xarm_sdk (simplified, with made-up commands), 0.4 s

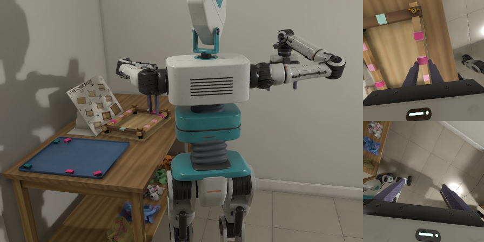R 310 -429 1077, 0 0 -100, 0 -100 0, 128. L 605 226 874, 1 1 -100, -51 -86 -1, 33. Base. Camera -1405 240 1623, 92 -8 -38, -10 -99 -3
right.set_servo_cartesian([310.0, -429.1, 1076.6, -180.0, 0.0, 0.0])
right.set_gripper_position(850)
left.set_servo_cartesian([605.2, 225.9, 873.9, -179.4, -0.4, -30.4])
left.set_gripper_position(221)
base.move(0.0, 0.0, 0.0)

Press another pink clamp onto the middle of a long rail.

left.set_servo_cartesian([598.6, 232.9, 840.1, -179.4, -0.3, -31.7])
left.set_gripper_position(3)
base.move(0.1, -0.1, 0.0)
